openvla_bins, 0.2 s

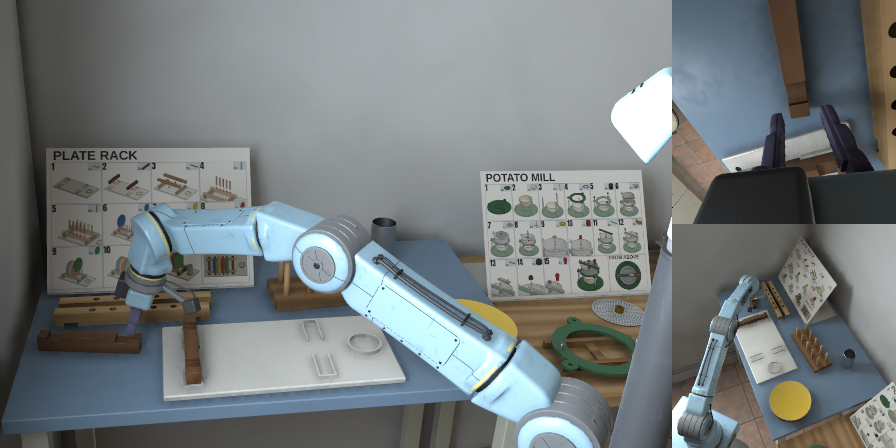R -361 181 1335, -34 87 37, -4 -41 91, 36. Camera 1638, 6 -91 -40

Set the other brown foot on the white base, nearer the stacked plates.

127 143 137 128 128 128 128
